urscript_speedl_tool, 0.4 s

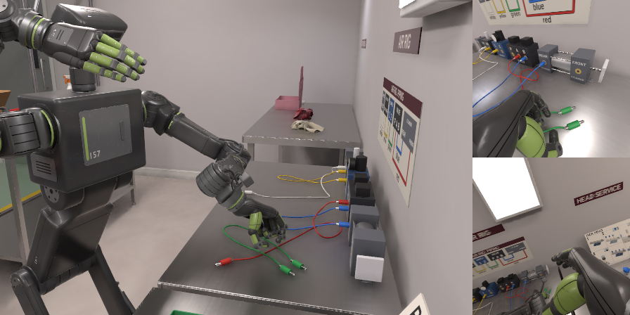R -223 39 782, 61 56 57, 73 -10 -68, 96, tips 15 -12 123, 21 106 124, 4 106 125, -13 107 122, -28 104 102. L 91 474 847, 28 88 -39, -79 -2 -61, 13, tips 17 -27 107, 17 -67 108, 6 -43 74, -10 -41 66, -22 -39 59. Base. Camera 520, 0 28 96, 100 0 0

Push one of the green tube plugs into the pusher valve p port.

speedl(in_tool([0.001, 0.000, 0.001, 0.00, 0.00, 0.00]), a=5) # right
rq_move(0) # right
set_thumb([0.000, 0.000, 0.000]) # right
set_index([0.000, 0.000, 0.000]) # right
set_middle([0.000, 0.000, 0.000]) # right
set_ring([0.000, 0.000, 0.000]) # right
set_little([0.000, 0.000, 0.000]) # right
speedl(in_tool([-0.002, 0.006, 0.010, 0.00, 0.00, 0.00]), a=5) # left
rq_move(220) # left
set_thumb([0.000, 0.000, 0.000]) # left
set_index([0.000, 0.000, 0.000]) # left
set_middle([0.000, 0.000, 0.000]) # left
set_ring([0.000, 0.000, 0.000]) # left
set_little([0.000, 0.000, 0.000]) # left
set_base([0.000, 0.000, 0.000])
